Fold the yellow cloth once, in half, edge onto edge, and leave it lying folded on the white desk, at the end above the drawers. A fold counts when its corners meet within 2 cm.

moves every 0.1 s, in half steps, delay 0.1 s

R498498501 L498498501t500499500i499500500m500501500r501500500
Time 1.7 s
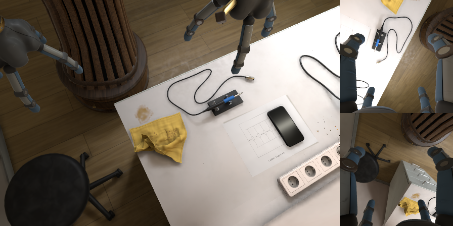C571 R413638323500600500599500511195t500390679i609500679m500609679r391500679e324573378 L545618346500600500401500489195t500610679i610500679m500390679r390500679e442552359

R500498503t500506500i494500500m500494500r506500500 Lt500494500i494500500m500506500r506500500
R501498502500502500500t500512500i489500500m500489500r511500500 L498496501t500488500i488500500m500512500r512500500
R506494498502506499500i489500500m500489500r511500500 L496496498498502501500t500489500i488500500m500512500r512500500
R510490497504512499500t500509500i489500500m500489500r511500500 L493494495497504503500t500491500i489500500m500511500r511500500
R516486495504516499500t500506500i489500500m500489500r511500500 L492492491497504503500t500494500i489500500m500511500r511500500
R521482491506518498500t500505500i489500500m500489500r511500500 L490488488497504505500t500495500i489500500m500511500r511500500
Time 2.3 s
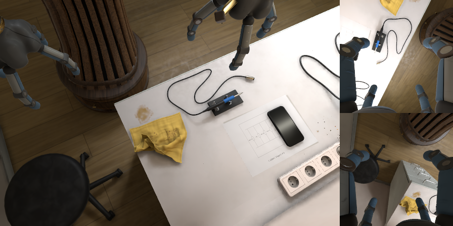C571 R414637322500600502600500506174t500403679i597500679m500597679r403500679e326573377 L544617345499600499400499491173t500597679i596500679m500404679r404500679e442552359

R524480488509522498500t500505500i489500500m500489500r511500500 L487488484495504507500t500495500i489500500m500511500r511500500
R527478486509526498500t500507500i489500500m500489500r511500500 L486488483495506507500t500493500i489500500m500511500r511500500
R530478486509526498500t500508500i489500500m500489500r511500500 L486486483495506507500t500492500i489500500m500511500r511500500
R528478487509526498500t500508500i489500500m500489500r511500500 L485484484495506507500t500491500i489500500m500511500r512500500
R527476489507526497500t500508500i489500500m500489500r511500500 L485486484495506507500t500491500i488500500m500512500r512500500
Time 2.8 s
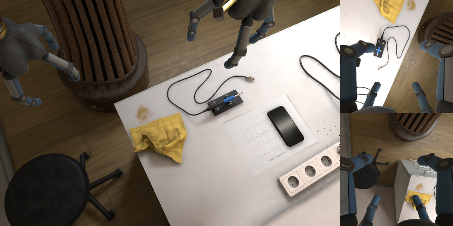C571 R422632319503600510599499485148t500413679i580500679m500580679r420500679e334571371 L541614340493600496400493495147t500587679i580500679m500420679r420500679e442550357

R527476489507526497500t500509500i489500500m500489500r511500500 L483486483495506507500t500491500i488500500m500512500r512500500
R527476486507526497500t500509500i488500500m500488500r512500500 L486486483495506507500t500491500i488500500m500512500r512500500e502484483
R527478486509524498500t500509500i488500500m500488500r512500500 L486486483497506505500t500491500i488500500m500512500r512500500e502476477
R527478486509524498500t500509500i488500500m500488500r512500500 L486486483495506507500t500491500i488500500m500512500r512500500e501472473
R527478489507526497500t500511500i487500500m500487500r513500500 L485486481495506507500t500489500i488500500m500512500r512500500e501470473
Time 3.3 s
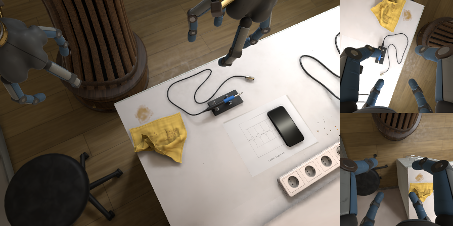C571 R430626315507598516592500461118t500426679i564500679m500564679r436500679e340568365 L537611335488599492401488502116t500573679i563500679m500437679r438500679e443546353

R527476489507526497500t500512500i487500500m500487500r513500500 L483486483495506507500t500488500i487500500m500513500r513500500e501470473
R527476489509526498500t500512500i487500500m500487500r513500500 L483486483495508507500t500488500i487500500m500513500r513500500e501468473
R526478487509526498500t500513500i487500500m500487500r513500500 L485486484495508507500t500487500i487500500m500513500r513500500e503468475
R526478487507526497500t500513500i487500500m500487500r513500500 L486486483497506505500t500487500i493500500m500507500r506500500e504468476
R528476487509526495500t500513499i487500499m500487499r513500499 L486486483497506505500t500487500i494500500m500506500r506500500e504470476
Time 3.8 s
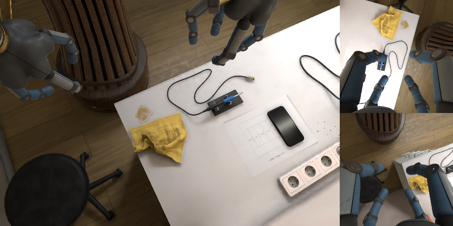C571 R438620311513597522579503439082t500444679i545500679m500545679r455500679e346565359 L533607329481597488402482509080t500555679i544500679m500456679r456500679e443538346

R526478487510526497500t500513499i487500499m500487499r513500499 L486486483495506507500t500487500i496500500m500504500r504500500e505470475
R526478487509526498500t500513500i494500500m500494500r506500500 L485484484495506507500t500496498i492500497m500508497r509500497e505468478
R527476489507526497500t500512500i495500500m500495500r505500500 L483484483495506507500t500487494i478500491m500522491r522500491e505466478
R527476489507526497500t500511500 L483486483495506507500t500497499i497500499m500503499r503500499e505468478
R527478489509526498500t500506497i487500495m500487495r513500495 L486486483497506505500t500489497i489500496m500511496r510500496e506468479
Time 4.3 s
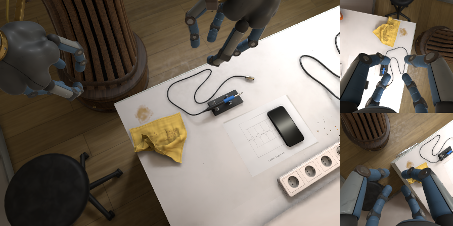C571 R446614307522594526562507422047t500464679i531500679m500531679r469500679e351562355 L529604324474596486404477515052t500539677i532500676m500468676r468500676e443529340

R526476487509526498500t500502500i499500500m500499500r501500500 L486486483497506505500t500505504i512500505m500488505r488500505e508468481
R526478487507526497500t500504499i494500498m500494498r506500498 L485486481495506507500t500502502i504500502m500496502r496500502e508468481
R527478489507526497500t500512496i487500493m500487493r513500493 L483486483495506507500t500505503i511500504m500489504r490500504e508468481
R527476489509526498500t500499501i503500501m500503501r497500501 L485484484495506507500e508466481
R526476487509526498500t500497502i507500503m500507503r493500503 L485486484495506507500i504500501m500496501e509466482
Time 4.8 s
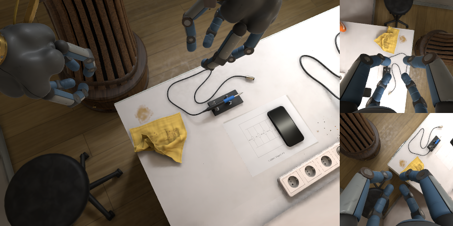C571 R454608303530591527541514410028t500474677i522500676m500522676r478500676e355560352 L525601318468593483407472522050t500537679i533500678m500467678r467500678e445521335

R527478489507526497500 L486486483495506507500e510468484
R527478489507526497500 L485486481497508505500r499500500e510468484
R525478490509526498500 L483486483497508505500e510468484
R525476490509528498500 L483486483495506507500e509468485
R527476489507526497500 L483484483495506507500e511468486
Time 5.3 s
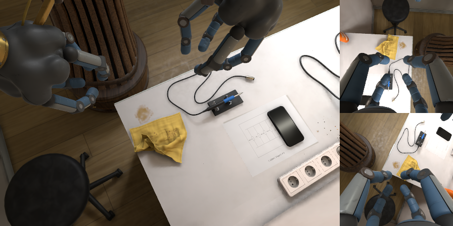C571 R462603300537589527521520404037t500471679i528500679m500528679r472500679e359558350 L522598313462591482410468528055t500538679i537500679m500463679r463500679e447512331

R527476489507526497500 L486484483495506507500e513468487
R524476488509526498500 L485486481495506507500e513468487
R525476490510526497500 L483486483495506507500e513468487
R527478489509526495500 L483484483495506507500e514470489
R526478487507526497500 L485484484497506505500e512470490
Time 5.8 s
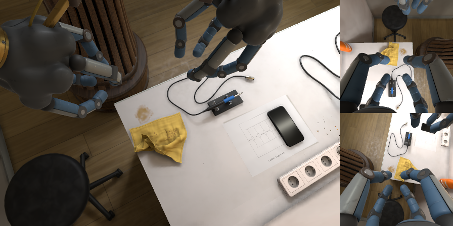C571 R471596296546586524494530405038t500471679i528500679m500528679r472500679e363556349 L518594307455587480414464536055t500538679i537500679m500463679r463500679e449503327

R525476490509526498500 L485486484497506505500e515470490
R525478490509526498500 L485486484495506507500e515470490
R522478490506524498500 L486488483495506507500e516472492
R519482495506520498500 L489488486495506504500e515474493
R515484496503516497500 L490490490497504503500e515472493
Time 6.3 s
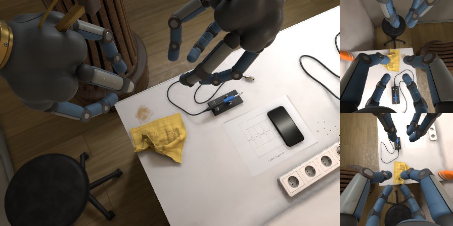C571 R478590292552583519472538412038t500471679i528500679m500528679r472500679e367555349 L514591302449583479418460542055t500538679i537500679m500463679r463500679e453495325

R509490495503512497500 L491492495e513478494
R504492499502508499500 L493494498498502501500e512482496
Le510488497
hold
L497498503
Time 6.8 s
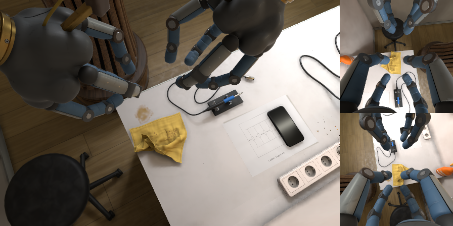C571 R481588290555582516464540416038t500471679i528500679m500528679r472500679e368555349 L513589300447582479420460545055t500538679i537500679m500463679r463500679e455489323

R498498501
hold
hold
hold
R494496505 L495496504
L495496507
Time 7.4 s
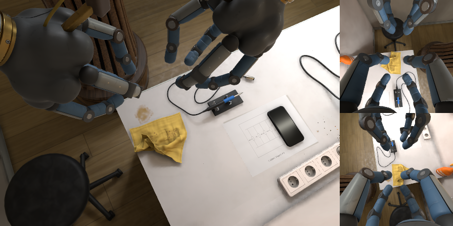C571 R482588290555582516464540416038t500471679i528500679m500528679r472500679e368555349 L513589300447582479420460545055t500538679i537500679m500463679r463500679e455488323

hold
L497498503
hold
hold
R498502504 L497500503
R498508504e502504493 L497508503e506510501
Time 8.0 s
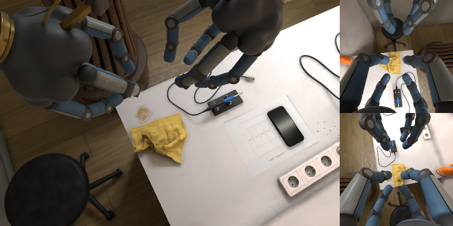C571 R481588291555582516464540416038t500471679i528500679m500528679r472500679e368555349 L512589300447582479420460545055t500538679i537500679m500463679r463500679e454488323

R497516503e502514493 L497516503e506520501
R496524501e504522492 L498524501e504528499
R497530503e503528495 L498530501e504534499
R497538503e503534495 L497538503e504542499
R498544501e505536496 L497542503e504548502
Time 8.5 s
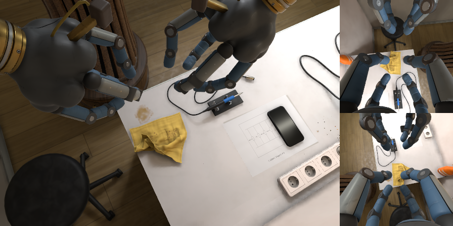C571 R481594291555582516464540416038t500471679i528500679m500528679r472500679e368560349 L512595300447582479420460545055t500538679i537500679m500463679r463500679e455494323

R497546503e505536496 L497546503e506550501
R497544503e503536497 L497544503e506546501
R497540503e503536495 L498540504e506544501
R497536503e503536495 L498536501e504542499
R497536503e503536495 L498536501e503542500
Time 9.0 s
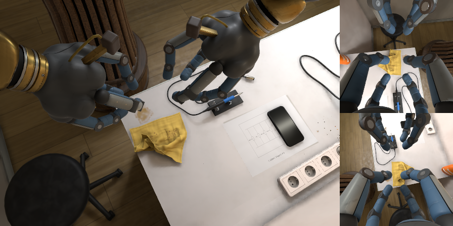C571 R481606291555582516464540416038t500471679i528500679m500528679r472500679e368572350 L512608300447582479420460545055t500538679i537500679m500463679r463500679e455506323

R497538503e503534495 L497538503e503544500
R497538503e503534495 L497536503e503542500
R497538503e503534495 L497538503e504542499
R498538501e503534495 L498538501e504542499
R498536501e503534495 L498536501e504542499
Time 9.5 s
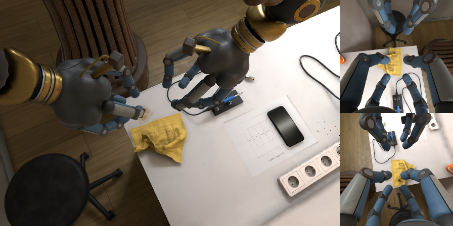C571 R481617291555582516464540416038t500471679i528500679m500528679r472500679e368583350 L512619300447582479420460545055t500538679i537500679m500463679r463500679e455517323

R497536503e503534495 L498534501e503542500
R497536503e503534495 L497536503e503542500
R497536503e503534495 L497536503e503542500
R497536503e503534495 L497536503e504540499
R497536503e503534495 L498536504e504540499
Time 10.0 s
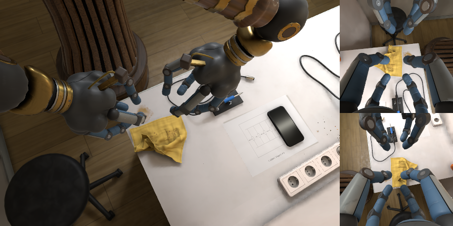C571 R481628291555582516464540416038t500471679i528500679m500528679r472500679e368593349 L512629300447582479420460545055t500538679i537500679m500463679r463500679e455528323

R500536503e503534495 L500536503e504542499
R500536503e503534495 L498536501e503542500
R497538503e503534495 L497538503e503544500
R496538501e503534495 L497538503e503542500
R497536503e503534495 L497536503e503540500
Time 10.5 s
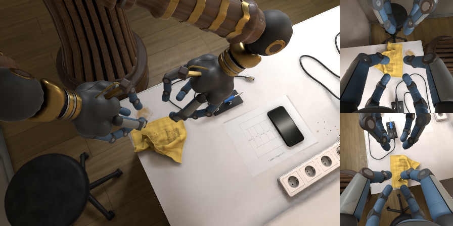C571 R481639291555582516464540416038t500471679i528500679m500528679r472500679e368604349 L512640300447582479420460545055t500538679i537500679m500463679r463500679e455538323

R498534501e503534495 L498534501e503540500
R498536501e503536495 L498536501e503542500
R497538503e503538495 L498538501e503544500
R497542503e503538497 L498540501e503546500
R498540501e503536497 L497538503e503544500
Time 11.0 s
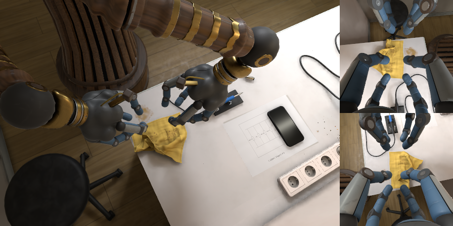C571 R481649291555582516464540416038t500471679i528500679m500528679r472500679e368615349 L512651300447582479420460545055t500538679i537500679m500463679r463500679e455549323

R500536503e503534495 L497536503e503540500
R497534503e503534495 L498534501e504540499
R497536503e502536496 L498536501e504542499
R498540501e502536496 L497540503e503544500
R498538501e503536495 L497538503e503542500
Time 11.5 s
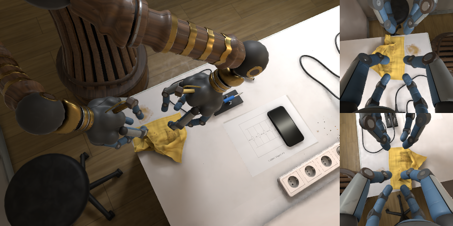C571 R481659291555582516464540416038t500471679i528500679m500528679r472500679e368626349 L512660300447582479420460545055t500538679i537500679m500463679r463500679e455560323

R497534503e503536495 L498534501e503540500
R497528503e503534495 L498528501e502538499
R498522501e502528493 L498520501e502530499
R498514501e502516493 L498514501e503520500
Re503504495
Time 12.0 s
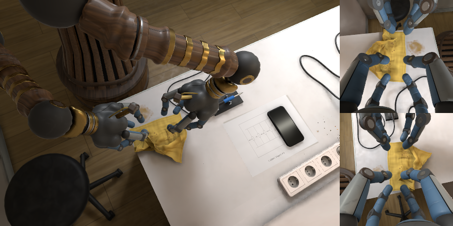C571 R481669291555582516464540416038t500471679i528500679m500528679r472500679e368636349 L512670300447582479420460545055t500538679i537500679m500463679r463500679e455569323

hold
hold
L497500503
hold
Lt500499500
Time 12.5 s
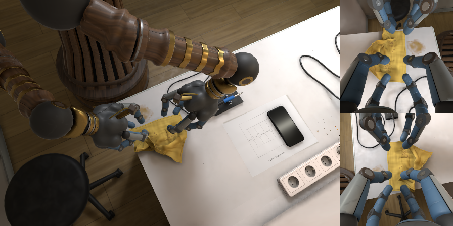C571 R481670291555582516464540416038t500471679i528500679m500528679r472500679e368637349 L512671300447582479420460545055t500538679i537500679m500463679r463500679e455570323

R494500502 L496498501t500494500i495500500m500505500r505500500
R487500503 L492498499500498500500
R474498503 L483500498500494500500t500494500i495500500r505500500
R463496502 L475500495500492500500t500498499i499500499m500501499r502500499
R454498501 L468500492500492500500t500491496i488500495m500512495r512500495
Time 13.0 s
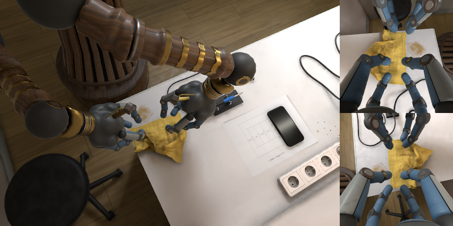C571 R478670291555582516464540416038t500471679i528500679m500528679r472500679e366638350 L510672300447582477419459542044t500531679i532500679m500468679r468500679e453570323

R450500502 L464502491500490500500t500499500i498500500m500502500r502500500
R450500502 L460504489500488500500t500494498i492500497m500508497r508500497
R454500504 L457504488500488500500t500489495i484500492m500515492r516500492
R463498502 L459504487502488499500t500502501i503500502m500497502r497500502e465486505
R473498501503500500500 L460504486500488500500i507500504m500493504e470482504
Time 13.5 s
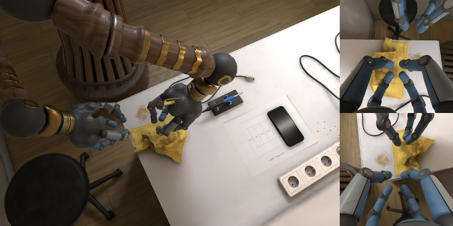C571 R465670291555582516464540416038t500471679i528500679m500528679r472500679e360643354 L500673296450582472415459534020t500521675i519500673m500481673r481500673e444568324

R486500501 L465504485500490500500
R494500502 L471506487500490500500
L480506491500492500500
L485504494
L490500498499498498500
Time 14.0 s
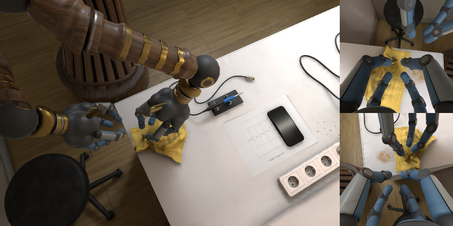C571 R462670291555582517464541416038t500471679i528500679m500528679r472500679e358644355 L492675292452582468412459526039t500529679i529500679m500470679r471500679e437565326

hold
hold
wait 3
R500500500 L501500502
hold
L500498500
